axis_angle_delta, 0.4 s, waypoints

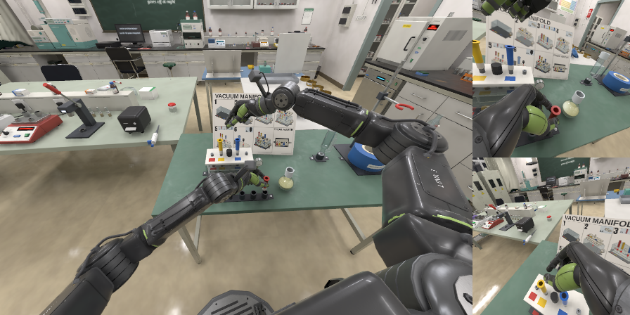R 597 -169 252, 7 71 -70, 99 -11 0, 0, tips 15 38 124, 17 56 125, 6 44 74, -10 40 66, -21 39 59. L 416 -247 97, -21 -74 -64, -96 26 0, 3, tips 15 -35 125, 15 -60 126, 7 -44 65, -10 -41 59, -22 -41 53. Base. Head -19 42. Camera 102 -30 549, 70 -24 -67, -32 -95 0

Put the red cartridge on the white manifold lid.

right position: 0.0 0.0 0.0; thumb: 0.0 0.0 0.0; index: 0.0 0.0 0.0; middle: 0.0 0.0 0.0; ring: 0.0 0.0 0.0; little: 0.0 0.0 0.0
left position: 3.6 5.1 6.5; rotation: 0.02 0.01 1.00 3.3; gripper: 0.0; thumb: 0.1 -1.0 -0.3; index: 0.1 1.0 -0.3; middle: 0.0 0.0 -0.1; ring: 0.0 0.0 0.0; little: 0.0 0.0 0.0
base: 0.0 0.0 0.0
